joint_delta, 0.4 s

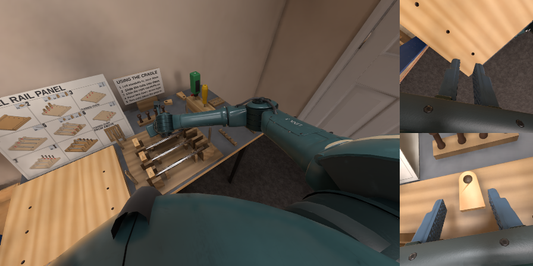R joints 69 17 -91 85 -152 58 69, 591 11 64, 68 20 -71, 28 -96 0, 60. L joints 84 100 -85 128 -90 89 -18, 288 418 167, -1 1 -100, -71 -70 0, 20. Torso joints 361. Base. Head -20 48. Camera 103 -27 527, 63 -23 -74, -34 -94 0

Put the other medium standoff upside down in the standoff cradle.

R473488496465470484517500 B500500500
